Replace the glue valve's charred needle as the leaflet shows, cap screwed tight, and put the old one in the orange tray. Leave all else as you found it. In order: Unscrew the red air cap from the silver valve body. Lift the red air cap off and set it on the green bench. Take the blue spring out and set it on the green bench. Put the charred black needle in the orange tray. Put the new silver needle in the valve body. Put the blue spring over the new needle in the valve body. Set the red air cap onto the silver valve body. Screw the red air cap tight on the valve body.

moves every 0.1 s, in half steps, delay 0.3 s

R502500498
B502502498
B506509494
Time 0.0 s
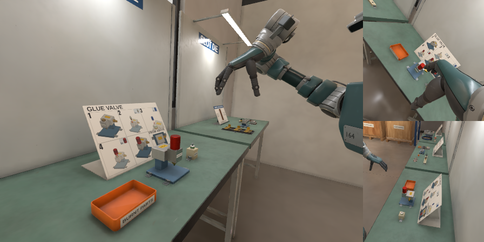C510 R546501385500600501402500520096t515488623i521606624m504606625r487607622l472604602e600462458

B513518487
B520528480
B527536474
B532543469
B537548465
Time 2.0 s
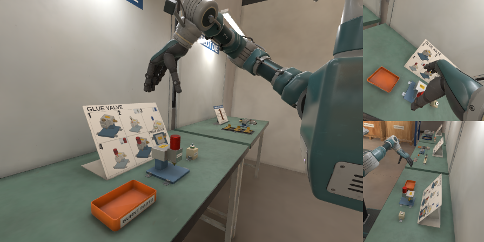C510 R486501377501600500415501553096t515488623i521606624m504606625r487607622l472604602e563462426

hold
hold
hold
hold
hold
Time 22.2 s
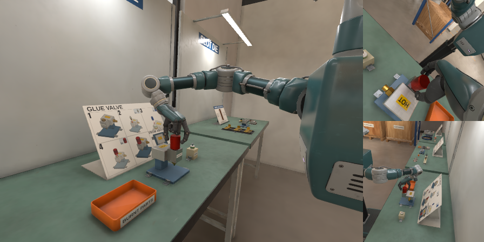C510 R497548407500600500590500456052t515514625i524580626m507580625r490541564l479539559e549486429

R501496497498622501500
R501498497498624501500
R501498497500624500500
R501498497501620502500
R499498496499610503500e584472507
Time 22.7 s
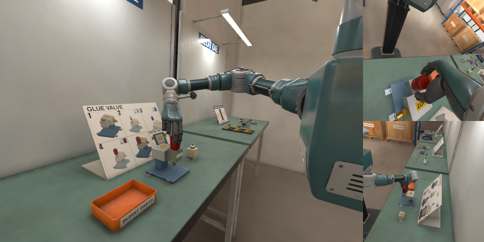C510 R497548407501600500508500400052t515513625i524580626m506580625r490540566l479539560e568486439

R499498496499602503500
R501498494499586503500e543442486
R501498494501570502500
R499498496501560502500
R501500497500560500500e497436471
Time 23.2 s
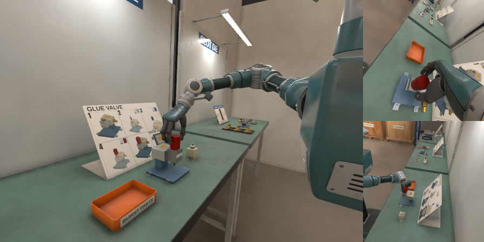C510 R497548407501600500422500437052t515513625i524580626m506580625r490540566l479539560e589481443

R501500497500560500500e495448474
R502498496500558500500e494476487
R501498497500558500500e495506503
R499498498500560500500e493528514
R499500498500574500500e478548522
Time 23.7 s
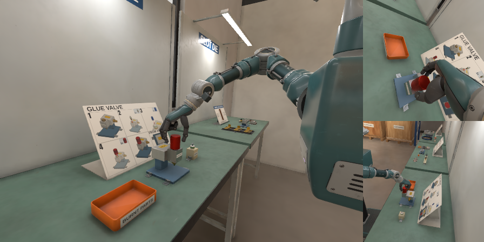C510 R497548407500600500401500485052t515513625i524580626m506580625r490540566l479539560e591465437

R501500497500594500500e451542513
R501498497500610500500
R498498497502618499500
R499498496502620499500e388472450
R499500496502622499500
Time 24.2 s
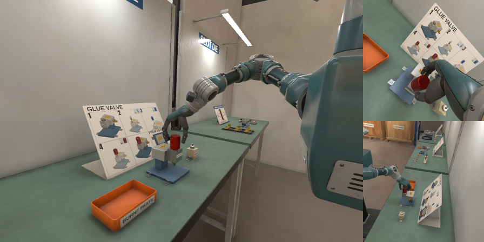C510 R497548407500600499413501549052t515513625i524580626m506580625r490540566l479539560e586471439

R502500496502622499500t500502500i499498500m500499500e400490446
R503500498501624497500t500509499i499496499m500496499r500500499l500500499
R502500496499612498500t500503500i500498500m500498500r500500501l501500500e429508461
R502500496499590498500t500509499i500495499m500495499r500500499l500500499
R502500496499558498500t500502500i500496500m500496500r500500501l500500501
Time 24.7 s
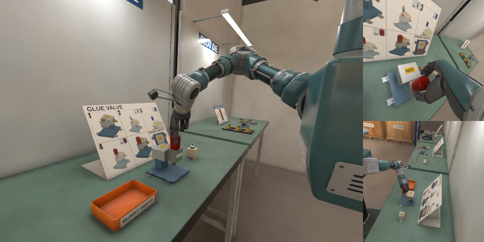C510 R497548407499600500498500600051t515514625i524580626m506580625r490540566l479539560e561467429

R502500496499526498500t500507500i500491500m500491500
Rt500497500i500489500m500489500
Ri500489500m500489500
R501500497500500500500t501508499i500499500m500498499r500500499l500500499
R498500494t502526494i499495498m499494497r500500497l500500497
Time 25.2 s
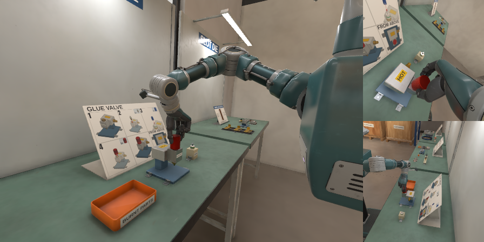C510 R497548407500600500551500586035t515522624i524572625m506572625r490540566l479539560e550469423

Rt504539487i498490496m499489494l501500497
Ri498485495m499485494r500500497
R502498499500488500500t504535487i497481494m500481492r500500497l501501497
R502498499500464500500
R502498499500432500500r500500497
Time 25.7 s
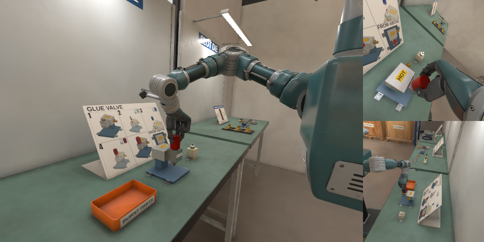C510 R497548407500600500551500586031t515525624i524571625m506571625r490540563l479539557e550469423

R502498499500404500500r500500497l500500498e554486527
R500498500501386502500
R500496500501380502500i498482495m500482493r500501497l500500498e590498546
R500496500501378502500
R499496498501378502500e614522552
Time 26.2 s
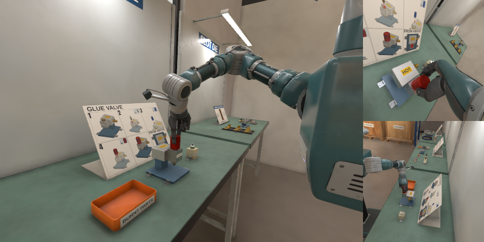C510 R497548407500600499502501600031t516524624i523570625m506570625r491540559l479540554e556468426

R499496498501382502500t502536486r499501499l500501499
R499496498501390502500
R499496498501398502500e583534527
R499496498501410502500r500501499l500501499
R499496498499420503500
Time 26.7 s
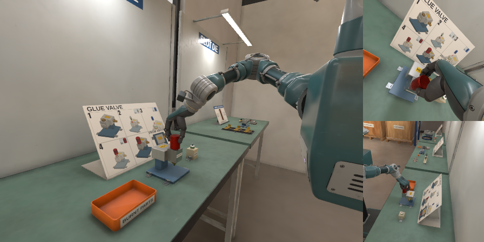C510 R497548407501600500415501552031t516524624i524570625m507570625r490542557l479541552e581471438

R499496498498424501500e530542516
R499496498498424501500e516568521
R499496498498424501500e505586523
R499494498498424501500e493588519
R499494498498418501500
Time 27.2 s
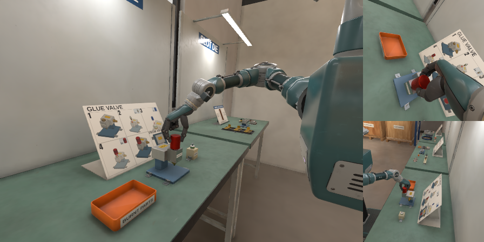C510 R497548407501600501402501480031t516524624i524570625m507570625r490543556l478542551e594479443

R499494498498408501500
R499494498498398501500
R499494498498388501500
R499494496499382498500e399518481
R499494496499378498500t501535486
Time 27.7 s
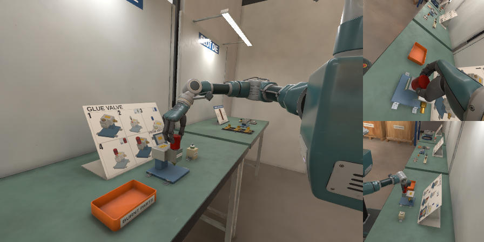C510 R497548407500600501440501420031t516524624i524570625m507570625r490543556l478542551e590495446

R501494497499378498500e389498463
R501494497499376498500
R499492496502376499500e403478451
R499492496502376499500e417444447
R501492494502384499500e432416444
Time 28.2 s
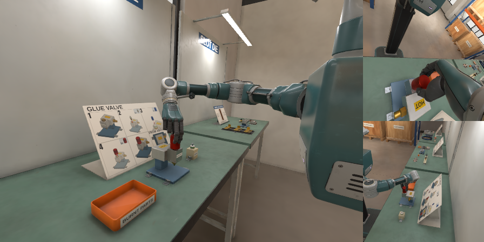C510 R497548407499600500536500407031t515525624i524570625m507571625r490543556l478542551e567500441

R501492494501406497500e453432454
R502492496501432497500e471466471
R502492496502464499500e486486486
R502492496502486499500
hold
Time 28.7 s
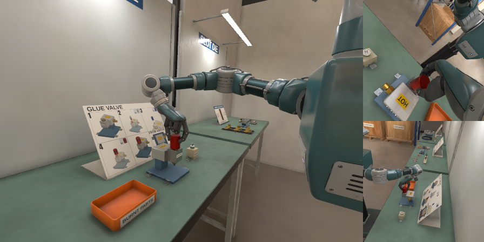C510 R497548407500600499597500475031t515524624i524570625m507571625r490543556l478542551e549487430

hold
Rt501524493i498488497m499488496
Rt500506499i500497499m500497499
Rt500499500i500501500m500501500
Rt500499500i500502500m501501500
Rt500499500i500502500m500502500
Rt500499500i500503500m500503500
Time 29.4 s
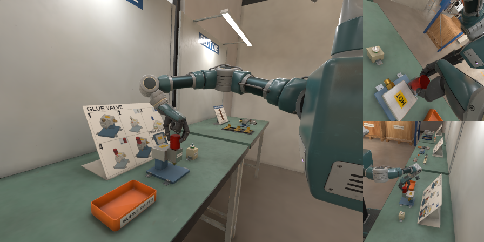C510 R497548407500600500599500485032t515523624i524570625m506571626r490543556l478542551e548486428

Rt500494500i500506500m500506500r500499502l500499501
Ri500504500m500504500r500497503l501498505
Rt500496500m500502500r500498506l500499503
Rt500499500r500499504l501499506
R501500497500508500500t500498500i499503500m500503500r500500503l500499504
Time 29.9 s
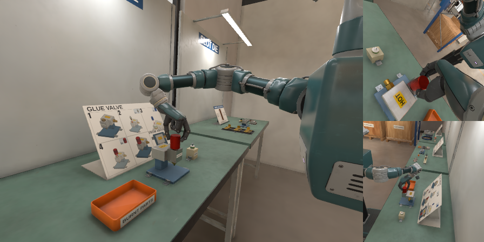C510 R497547407500600500599500485040t515520625i524574625m507575626r490542556l478542551e548485428

R501500497500530500500r500500502
R501500497500558500500t500498500r500500502
R501500497500588500500r500500502l501500501e534510526
R502500499500610500500r500500502l501500501
R502498499500620500500r500500502e571502542
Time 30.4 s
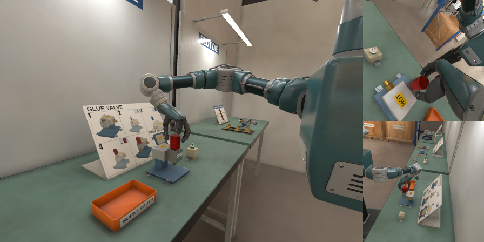C510 R497547407500600500597500477049t515515625i524579625m507579626r490540562l478539558e548486428

R502498496498622501500r500500502e586496544
R502498496501622502500
R502498496501622502500e604492537
R501500497498622501500e604482527
R499500496498620501500
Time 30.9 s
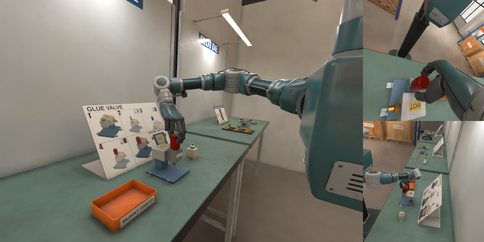C510 R497547407500600500542500409051t515514625i523580625m507580626r490540565l479539559e562487437

R499500496499614503500
R499498496501608502500e569454495
R499498496499590503500
R499498496501572502500e523434477
R501500494501562502500
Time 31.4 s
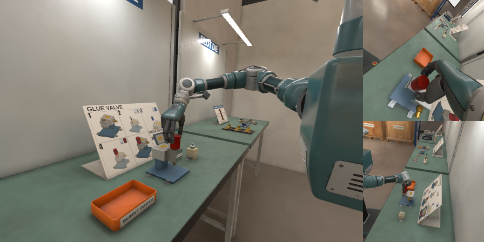C510 R497547407501600500443501418051t515514625i523580625m507580626r490540566l479539559e586482443

R501500497501560502500
R502500496500556500500e491438465
R502498496500554500500e491468479
R501500497500554500500e495496496
R499500498500554500500e494516509
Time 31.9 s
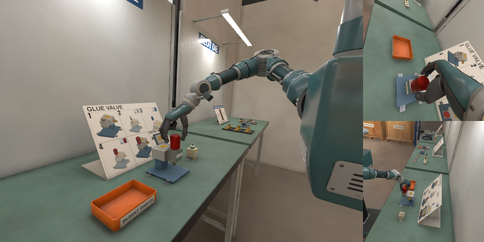C510 R497547407500600500405500470051t515514625i523580625m507580626r490540566l479539559e591464436

R499500498500558500500e491534518
R501500497500578500500e474552527
R502498499500598500500e448552520
R501498497500614500500
R498500497502620499500
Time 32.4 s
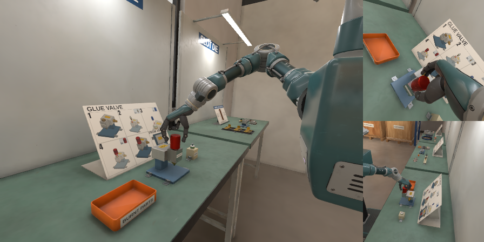C510 R497548407500600500401500516051t515514625i523580625m507580626r490540566l479539559e589463435

R498500494502622499500e386476448
R501500494501622497500t500502500i500498500m500497500
R503500498499622498500t501505500m500497499e406496449
R503502498499620498500t500502500
R502502496501602497500
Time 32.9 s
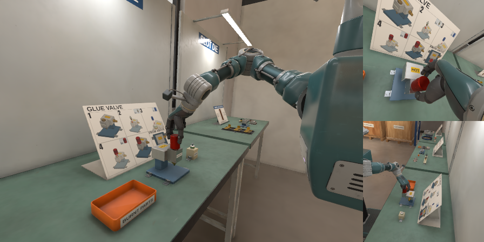C510 R497548407499600500455500590051t515514625i523580625m507580626r490540566l479539559e569466432

R501502494501578497500t500502500i500498500m500498500
R501500494499546498500t500508500i500492500m500493501
Rt500512500i500488500m500489501
Rt500512500i500488500m500488500
Rt500504499i500499500m500498499
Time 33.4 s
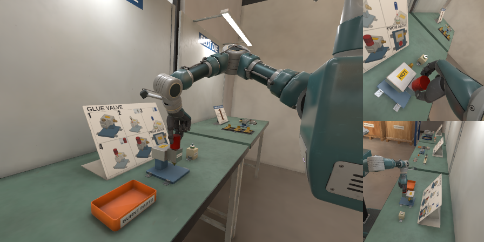C510 R497548407500600500544500590046t515516625i523578625m507577625r490540566l479539559e551468423

Rt501519495i499494498m499492496r500501498l500500498
Rt503532488i498488495m499487493r500500497
Rt503534487i498485495m499484493l501500497
R503498498500498500500t502524492i499489497m499488495r500500497
R503498498500478500500r500500497l501501498e510490501
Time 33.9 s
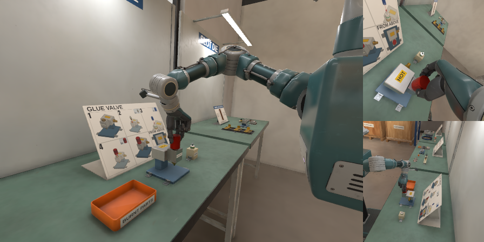C510 R497548407500600500551500586033t515522625i524570626m507571626r490540566l479539559e550469422

R502498499500452500500t502525492i499488497m500487496r500500497l500500498
R502496499501420502500t501525492i499489497m500488496r500500497l500500498
R502496499501396502500t501527491i499488497m500487496r500500497l500500498e561490534
R500496500501382502500t501531489i498486496m500485495l500501498
R500496500501378502500t501534487i498484496m500484494r500501498l500501498e595504550
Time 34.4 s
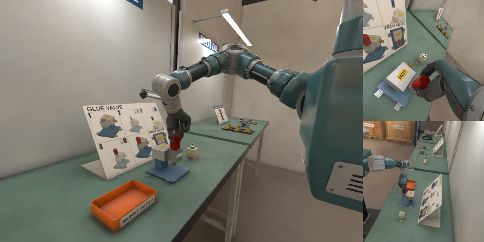C510 R497548407500600499537500593031t516524624i524570625m506571625r490540561l479540555e552467423

R500496500501378502500l500501498
R499496498501378502500r499501498e614530552
R500496500501384502500i498485495r499501499l500501499
R500494500501392502500e596534532
R497494499501402502500
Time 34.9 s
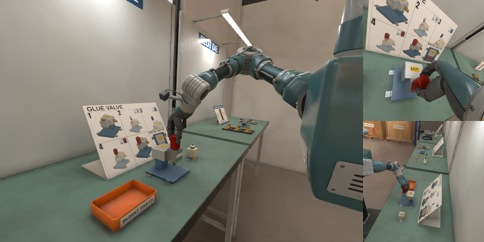C510 R497548407500600499444501583031t516524624i524569625m507570625r491541558l479541552e572467434

R497494499501414502500r500502499
R497494499499422503500
R497494499499426503500e524550518
R497494499499424503500e517580525
R497494499498424501500e501590523
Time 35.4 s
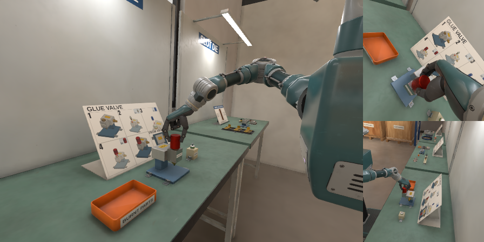C510 R497548407501600500400501508031t516524624i523569625m507570625r490542556l478542551e592475441

R497494499498420501500e485588517
R497494499498410501500e466584510
R497494499498398501500t500534487
R499492498498386501500
R499492498498380501500
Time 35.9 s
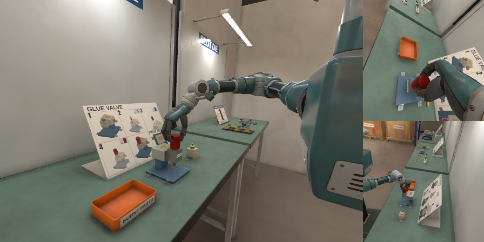C510 R497548407501600501416501445031t517524624i524570625m507570625r490543556l478542551e593492446

R499492498498378501500
R498492497500376500500e389496466
R498492497500376500500e391486459
R499492496500376500500e401482455
R499492496499378498500t499533487e412458450
